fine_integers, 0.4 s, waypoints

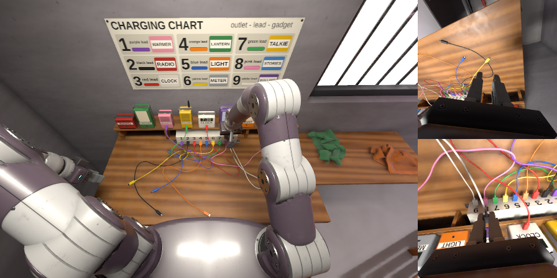R 557 -92 961, 36 3 -93, -9 100 0, 12. L 301 418 1026, 25 -19 -95, 49 87 -5, 24. Base. Head 0 52. Camera 17 1 1621, 61 0 -79, 0 -100 0
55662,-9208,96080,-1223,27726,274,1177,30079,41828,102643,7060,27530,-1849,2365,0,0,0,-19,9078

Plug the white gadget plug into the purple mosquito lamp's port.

58420,-9376,96280,-175,27708,-27,0,30114,41812,102635,7061,27530,-1854,2365,1,1,0,-24,9074
